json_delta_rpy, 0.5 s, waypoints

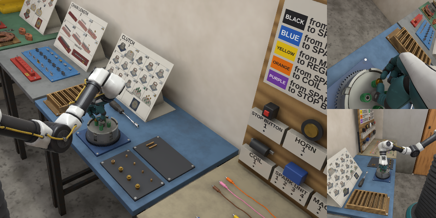R 543 -293 952, -2 -7 -100, 32 94 -7, 2, tips 18 34 106, 18 59 109, 7 44 74, -10 40 66, -21 39 59. Base. Camera -544 -845 1852, 80 20 -57, 28 -96 7

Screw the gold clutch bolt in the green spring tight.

{"arm": {"position": {"x": -0.2, "y": 0.6, "z": -0.3}, "rotation": {"roll": 0.4, "pitch": 0.4, "yaw": -4.6}, "grip": 0.00, "thumb": {"thumb_x": 0.3, "thumb_y": 7.4, "thumb_z": -3.9}, "index": {"index_x": 1.3, "index_y": -9.0, "index_z": -4.7}, "middle": {"middle_x": 0.1, "middle_y": 0.0, "middle_z": -5.3}, "ring": {"ring_x": 0.0, "ring_y": 0.0, "ring_z": -5.2}, "little": {"little_x": 1.0, "little_y": 0.5, "little_z": -3.9}}}
